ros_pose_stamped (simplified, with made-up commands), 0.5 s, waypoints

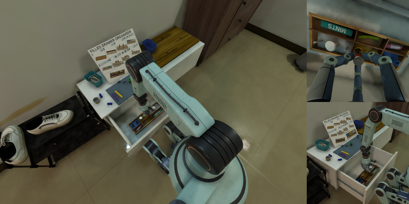R 412 -60 96, -12 -3 -99, 25 97 -6, 22, tips 0 -18 146, 17 10 146, -16 9 146. Base. Camera 71 167 1048, 34 -32 -89, -68 -73 0
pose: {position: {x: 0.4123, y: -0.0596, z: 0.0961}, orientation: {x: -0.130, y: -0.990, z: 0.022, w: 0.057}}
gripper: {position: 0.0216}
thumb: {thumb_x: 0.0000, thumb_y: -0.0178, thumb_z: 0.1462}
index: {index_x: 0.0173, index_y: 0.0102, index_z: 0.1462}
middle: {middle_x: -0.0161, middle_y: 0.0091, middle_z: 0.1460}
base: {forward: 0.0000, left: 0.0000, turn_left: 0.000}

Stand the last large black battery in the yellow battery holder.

pose: {position: {x: 0.4123, y: -0.0596, z: 0.0841}, orientation: {x: -0.131, y: -0.990, z: 0.022, w: 0.054}}
gripper: {position: 0.0069}
thumb: {thumb_x: 0.0000, thumb_y: -0.0115, thumb_z: 0.1434}
index: {index_x: 0.0092, index_y: 0.0050, index_z: 0.1422}
middle: {middle_x: -0.0098, middle_y: 0.0050, middle_z: 0.1429}
base: {forward: -0.0001, left: 0.0001, turn_left: 0.000}
